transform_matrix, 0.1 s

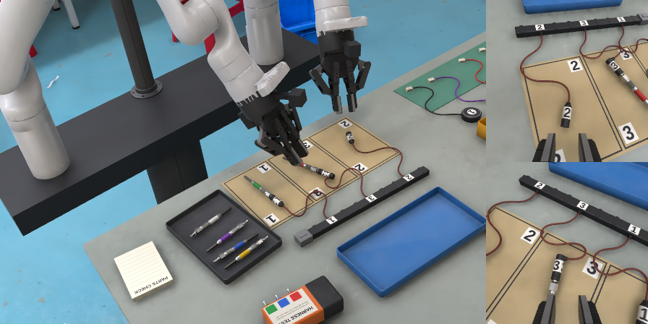R 549 32 60, 49 22 -84, 43 -90 1, 22. L 507 203 68, 48 -30 -82, -37 -92 12, 22. Camera 1265 -492 794, -67 38 -64, 58 80 -14
right matrix: 0.757 0.432 0.491 0.549 0.371 -0.902 0.223 0.032 0.539 0.013 -0.842 0.060; gripper: 0.022
left matrix: 0.797 -0.367 0.479 0.507 -0.244 -0.922 -0.301 0.203 0.553 0.123 -0.824 0.068; gripper: 0.022

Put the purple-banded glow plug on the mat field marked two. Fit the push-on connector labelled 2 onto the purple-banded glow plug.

right matrix: 0.705 0.546 0.452 0.554 0.463 -0.838 0.290 0.007 0.537 0.005 -0.843 0.068; gripper: 0.014
left matrix: 0.794 -0.375 0.478 0.507 -0.257 -0.920 -0.295 0.204 0.550 0.112 -0.827 0.068
